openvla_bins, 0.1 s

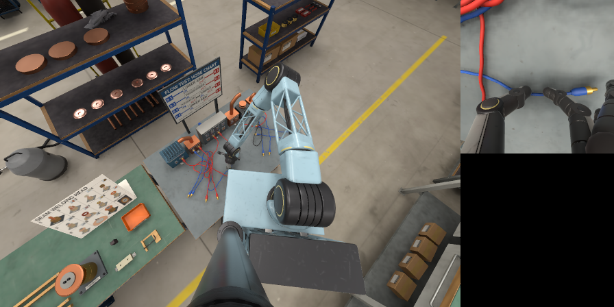R 8 70 1222, -1 38 93, 33 -87 36, 21, tips 0 -23 176, 30 125 157, 0 21 178, -30 124 157. Base. Head 5 68. Camera 1180, 0 -38 -92

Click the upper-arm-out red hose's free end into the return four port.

128 126 121 128 128 129 37 128 128 128 128 128 128 128 128 128 128 128 128 128 128 128 128 128
